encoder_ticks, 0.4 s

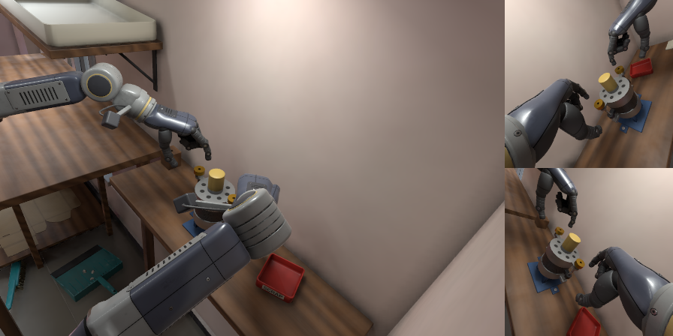R joints 12 32 -5 79 43 -70 -47, 618 -145 152, 26 22 -94, 72 60 34, 43, tips 15 7 124, 14 87 125, 6 43 74, -10 40 66, -21 39 59. L joints 29 46 -58 79 50 -48 -12, 623 42 167, 26 -22 -94, -72 61 -34, 43, tips 15 -7 124, 15 -87 125, 7 -44 75, -9 -40 66, -21 -39 59. Torso joints 650. Base. Camera 268 -427 587, 63 51 -59, 70 -70 16
2183,2409,1992,2947,2543,1255,1519,43,15,7,124,14,87,125,6,43,74,-10,40,66,-21,39,59,2375,2574,1387,2951,2616,1498,1909,43,15,-7,124,15,-87,125,7,-44,75,-9,-40,66,-21,-39,59,650,0,0,2048

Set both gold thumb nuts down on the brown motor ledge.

2163,2428,1984,2953,2524,1254,1558,43,15,7,124,15,87,125,6,43,74,-10,40,66,-22,39,59,2374,2574,1387,2951,2615,1498,1909,43,15,-7,124,15,-87,125,7,-44,74,-9,-40,65,-21,-40,58,650,0,0,2048
